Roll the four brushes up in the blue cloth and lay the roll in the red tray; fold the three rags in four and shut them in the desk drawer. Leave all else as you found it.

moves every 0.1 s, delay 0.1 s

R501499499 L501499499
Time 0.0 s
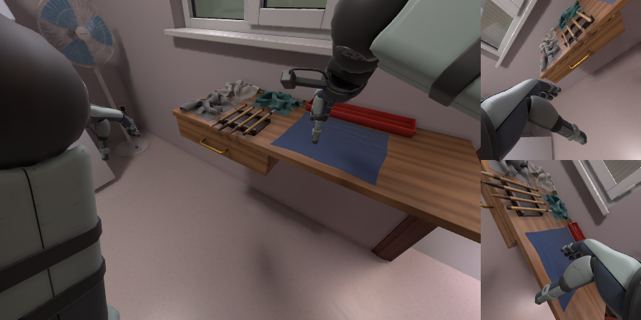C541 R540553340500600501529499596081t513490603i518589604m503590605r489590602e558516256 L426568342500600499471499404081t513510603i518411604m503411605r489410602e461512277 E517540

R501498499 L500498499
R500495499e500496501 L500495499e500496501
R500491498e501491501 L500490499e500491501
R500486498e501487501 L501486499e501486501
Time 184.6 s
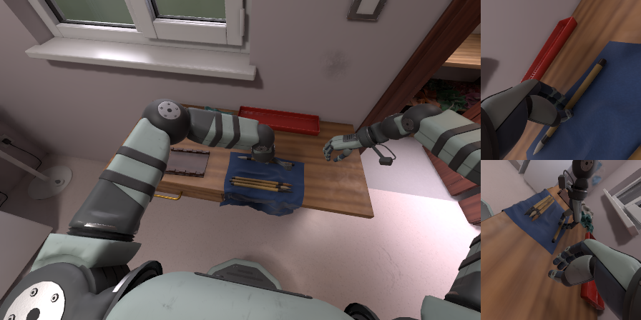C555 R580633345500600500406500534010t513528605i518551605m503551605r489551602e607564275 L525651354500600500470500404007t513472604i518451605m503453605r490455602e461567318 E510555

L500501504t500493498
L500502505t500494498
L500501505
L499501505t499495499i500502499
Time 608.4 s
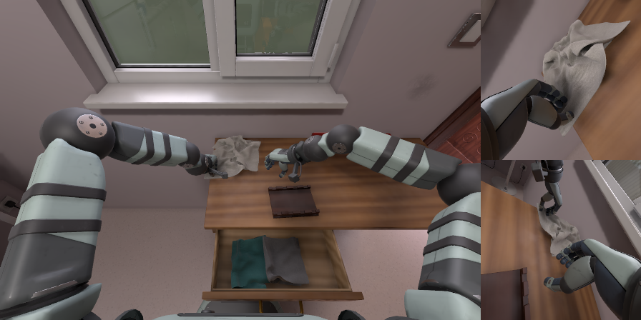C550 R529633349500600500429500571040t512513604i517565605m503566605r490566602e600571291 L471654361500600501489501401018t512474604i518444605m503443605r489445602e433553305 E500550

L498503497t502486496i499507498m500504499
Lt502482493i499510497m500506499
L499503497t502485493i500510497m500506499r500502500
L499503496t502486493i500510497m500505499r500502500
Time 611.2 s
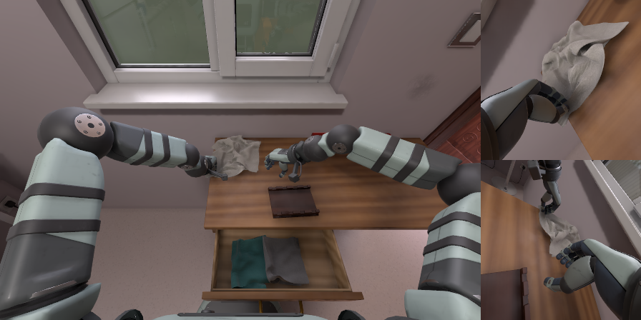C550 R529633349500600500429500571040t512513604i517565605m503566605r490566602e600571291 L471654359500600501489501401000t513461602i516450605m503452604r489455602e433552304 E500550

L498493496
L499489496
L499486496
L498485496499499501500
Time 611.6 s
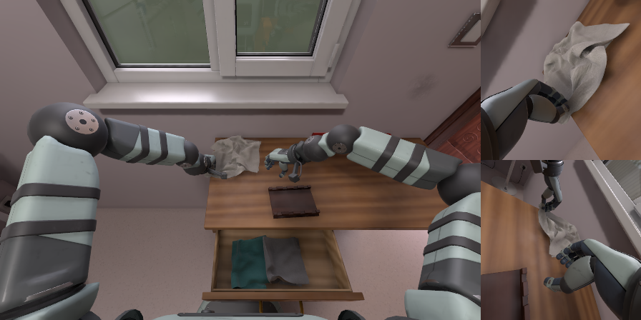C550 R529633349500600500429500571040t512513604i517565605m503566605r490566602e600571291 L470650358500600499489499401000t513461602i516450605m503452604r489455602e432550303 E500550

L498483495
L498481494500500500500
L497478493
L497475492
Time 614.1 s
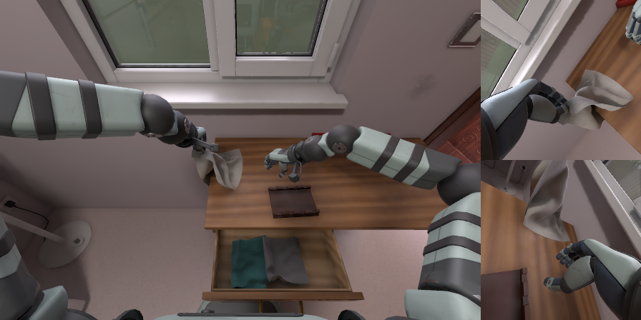C550 R529633349500600500429500571040t512513604i517565605m503566605r490566602e600571291 L468607346499600499490499401000t513461602i516450605m503452604r489455602e424521280 E500550

hold
L501489501500501499500
L502479503500502499500
L502475504501503500500
L502475504500503500500
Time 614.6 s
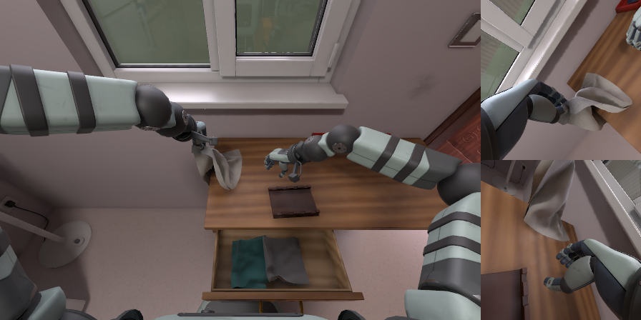C550 R529633349500600500429500571040t512513604i517565605m503566605r490566602e600571291 L469603347500600499488499401000t513461602i516450605m503452604r489455602e424520279 E500550

L502475504500503500500
L502475505500503500500
L502475504501503500500
L502476504501503499500
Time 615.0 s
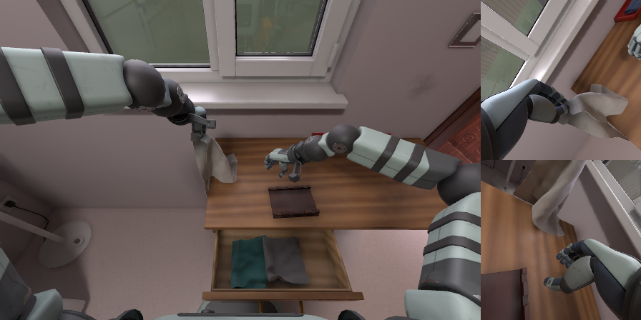C550 R529633349500600500429500571040t512513604i517565605m503566605r490566602e600571291 L470593349499600499484499401000t513461602i516450605m503452604r489455602e424517275 E500550

L502476504500503499500
L502475504500503500500
L502475504500503500500
L502475504501503500500
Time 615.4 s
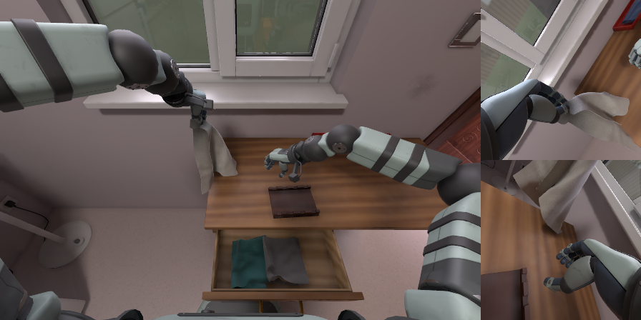C550 R529633349500600500429500571040t512513604i517565605m503566605r490566602e600571291 L471582351500600499479499402000t513461602i516450605m503452604r489455602e425515273 E500550

L502475504501503500500
L501477503500503500500
L501486502500502499500
L500495500
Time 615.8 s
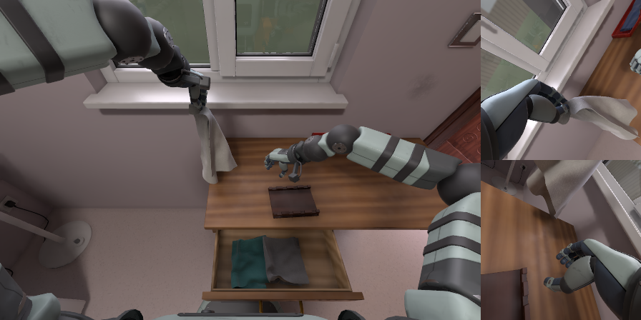C550 R529633349500600500429500571040t512513604i517565605m503566605r490566602e600571291 L472571354500600500474500403000t513461602i516450605m503452604r489455602e427514271 E500550

hold
hold
hold
hold
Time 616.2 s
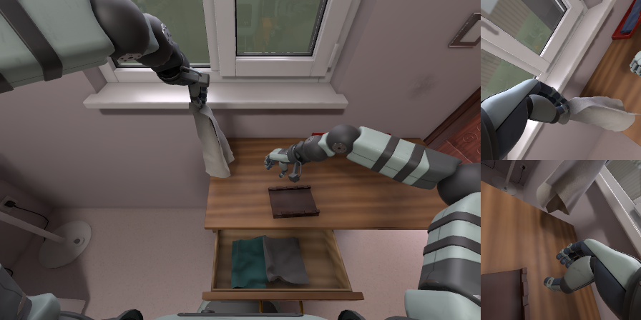C550 R529633349500600500429500571040t512513604i517565605m503566605r490566602e600571291 L472571354501600500474500403000t513461602i516450605m503452604r489455602e427514271 E500550

hold
hold
hold
hold
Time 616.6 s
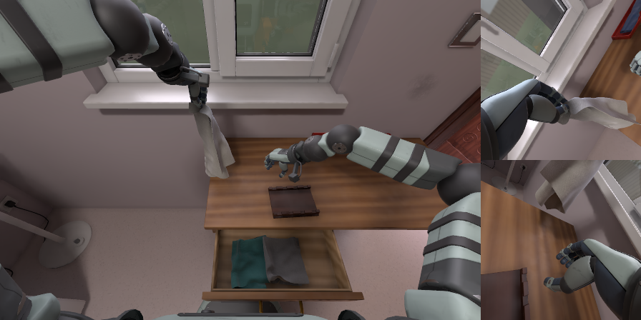C550 R529633349500600500429500571040t512513604i517565605m503566605r490566602e600571291 L472571354501600500474500403000t513461602i516450605m503452604r489455602e427514271 E500550

hold
hold
hold
hold
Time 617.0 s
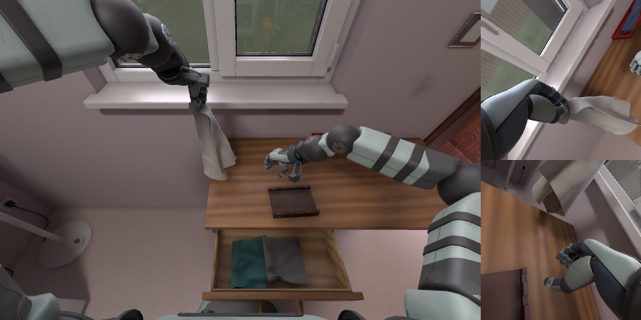C550 R529633349500600500429500571040t512513604i517565605m503566605r490566602e600571291 L472571354501600500474500403000t513461602i516450605m503452604r489455602e427514271 E500550

hold
hold
hold
hold
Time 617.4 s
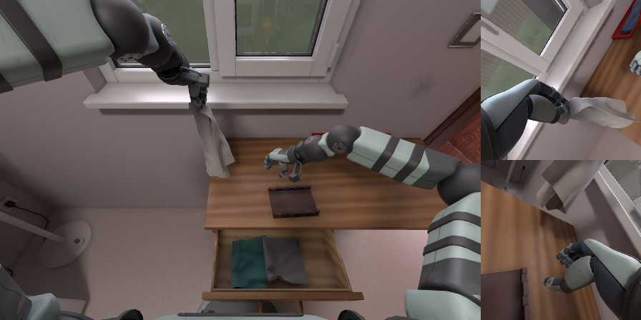C550 R529633349500600500429500571040t512513604i517565605m503566605r490566602e600571291 L472571354501600500474500403000t513461602i516450605m503452604r489455602e427514271 E500550

hold
hold
hold
hold
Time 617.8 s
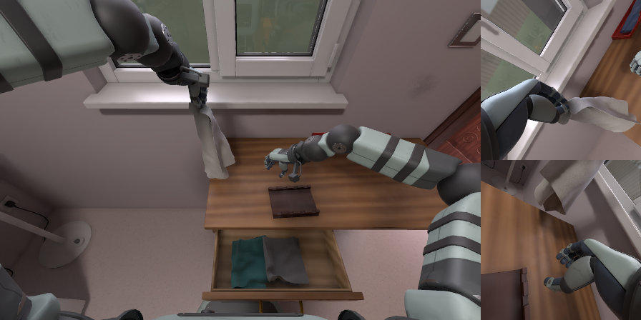C550 R529633349500600500429500571040t512513604i517565605m503566605r490566602e600571291 L472571354501600500474500403000t513461602i516450605m503452604r489455602e427514271 E500550

hold
hold
hold
hold
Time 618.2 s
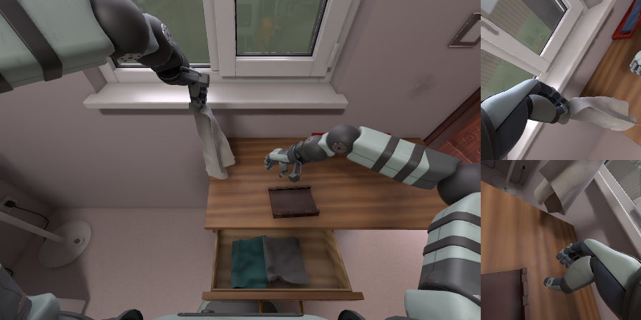C550 R529633349500600500429500571040t512513604i517565605m503566605r490566602e600571291 L472571354501600500474500403000t513461602i516450605m503452604r489455602e427514271 E500550

hold
hold
hold
hold
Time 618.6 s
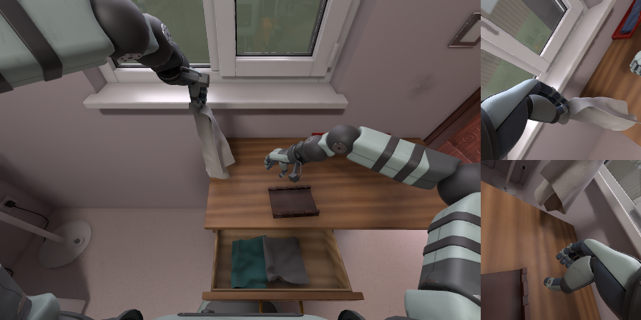C550 R529633349500600500429500571040t512513604i517565605m503566605r490566602e600571291 L472571354501600500474500403000t513461602i516450605m503452604r489455602e427514271 E500550

hold
hold
hold
hold
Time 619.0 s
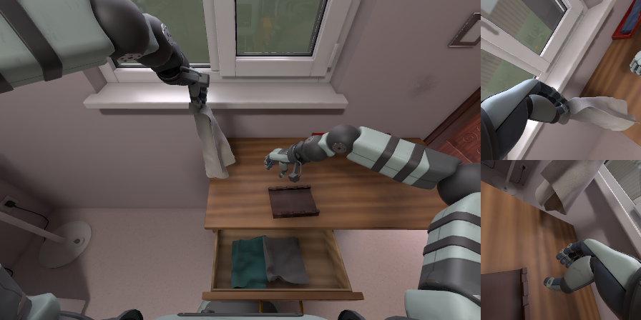C550 R529633349500600500429500571040t512513604i517565605m503566605r490566602e600571291 L472571354501600500474500403000t513461602i516450605m503452604r489455602e427514271 E500550

hold
hold
hold
hold
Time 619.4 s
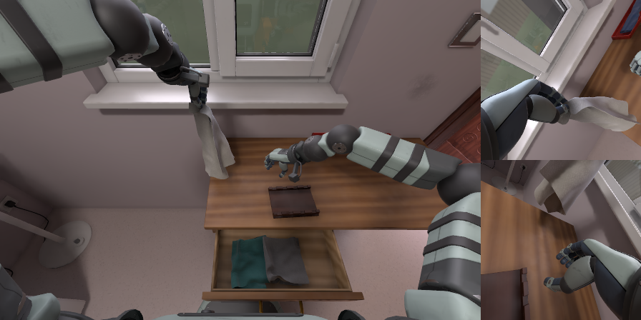C550 R529633349500600500429500571040t512513604i517565605m503566605r490566602e600571291 L472571354501600500474500403000t513461602i516450605m503452604r489455602e427514271 E500550

hold
hold
hold
hold
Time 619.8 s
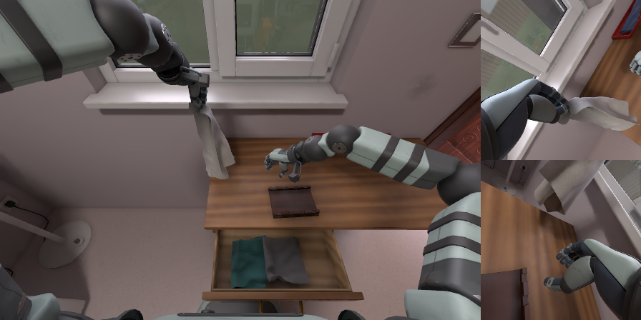C550 R529633349500600500429500571040t512513604i517565605m503566605r490566602e600571291 L472571354501600500474500403000t513461602i516450605m503452604r489455602e427514271 E500550

hold
hold
hold
hold
hold
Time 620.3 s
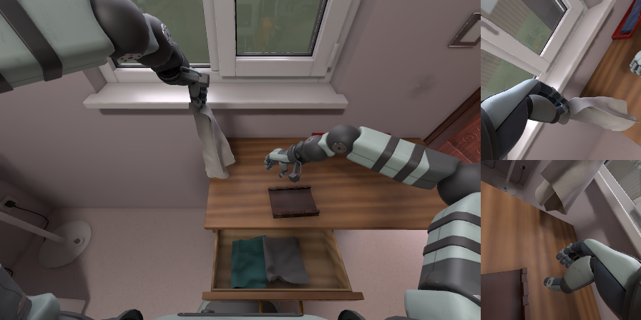C550 R529633349500600500429500571040t512513604i517565605m503566605r490566602e600571291 L472571354501600500474500403000t513461602i516450605m503452604r489455602e427514271 E500550

hold
hold
hold
hold
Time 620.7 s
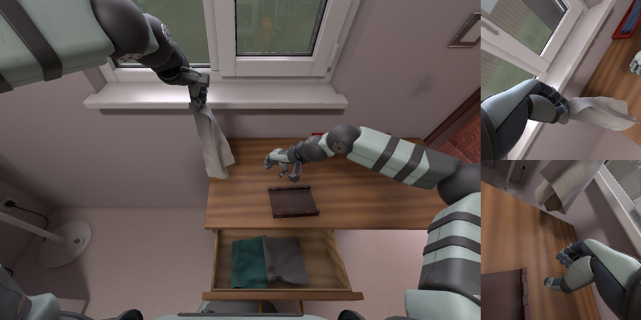C550 R529633349500600500429500571040t512513604i517565605m503566605r490566602e600571291 L472571354501600500474500403000t513461602i516450605m503452604r489455602e427514271 E500550

hold
hold
hold
hold
R498496499500504505500 L500499499500496500500
